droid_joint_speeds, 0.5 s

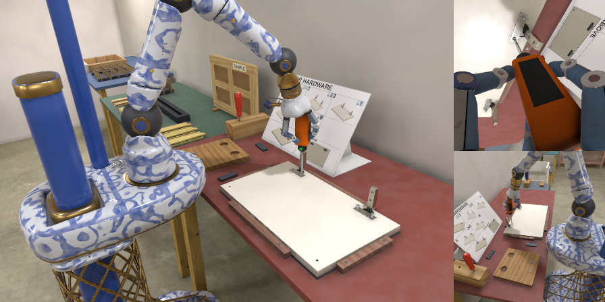R joints 21 18 0 115 10 31 -25, 508 -144 170, 30 -1 -96, 95 -6 30, 40, tips 0 -27 144, 30 16 145, -16 16 145. Torso joints 585. Base. Camera -160 -903 610, 42 80 -43, 87 -49 -8

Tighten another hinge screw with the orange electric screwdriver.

[0.19, 0.00, 0.15, -0.05, 0.08, 0.10, -0.46, 0.83, 0.000, 0.000, 0.000, -0.002, 0.001, -0.001, -0.003, -0.004, -0.002, 0.000, 0.000, 0.000, 0.000]
